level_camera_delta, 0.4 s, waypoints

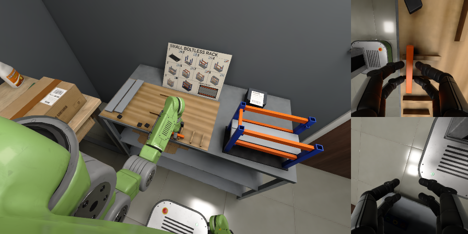R 250 1109 -29, 19 98 -8, -98 19 2, 40, tips 18 -28 147, 18 28 147, -18 28 147, -18 -28 147. L -4 769 424, 0 100 0, 35 0 94, 22, tips 19 19 146, 18 -19 146, -18 -19 146, -18 19 147. Base. Head 20 55. Camera 1625, 0 82 57, 100 0 0

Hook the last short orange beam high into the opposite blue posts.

R500500500500500500501t500500501i500500500m500500500r500500500 L499502500500500500496t500496500i500503500m500503500r500496500 B500500500
